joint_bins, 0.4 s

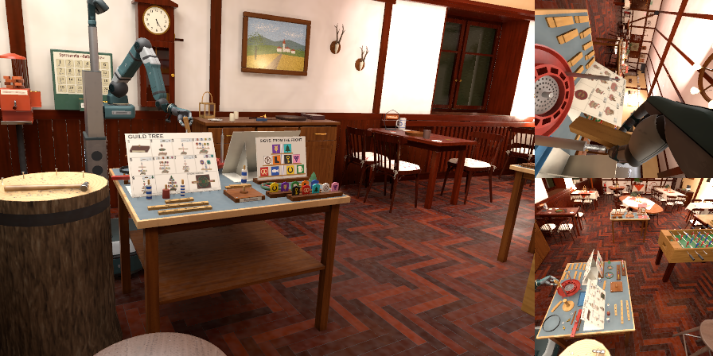R joints 58 35 126 -55 -56, 357 -507 1039, -6 -83 -55, 93 -25 26, 13, tips 13 25 125, 16 61 125, 7 45 63. Torso joints 724. Base. Camera -287 -2681 1311, 46 85 -25, 88 -47 5

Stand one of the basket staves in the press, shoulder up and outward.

128 155 78 153 128 0 128 131 127 129 124 126 128 128 128 128 128 128 128
